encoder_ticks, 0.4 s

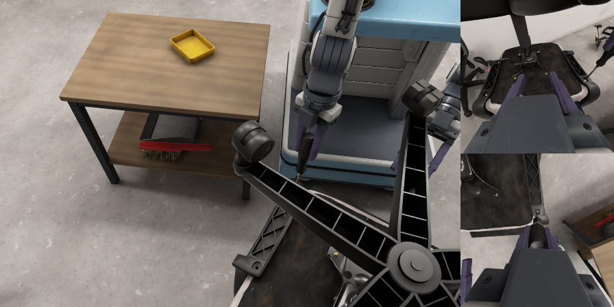R joints 11 33 126 0 14 25, 653 -254 653, 13 -2 -99, -58 -82 -5, 27. L joints -29 58 141 0 -84 0, 679 -39 650, 79 -45 -41, -49 -87 0, 50. Torso joints 494. Camera 1137 -346 1288, -58 -9 -81, -14 99 -1
2169,2419,3478,2050,2211,2328,27,1716,2707,3653,2046,1087,2047,50,494

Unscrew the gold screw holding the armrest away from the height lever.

2171,2423,3475,2067,2213,1797,0,1716,2707,3653,2046,1087,2046,50,494
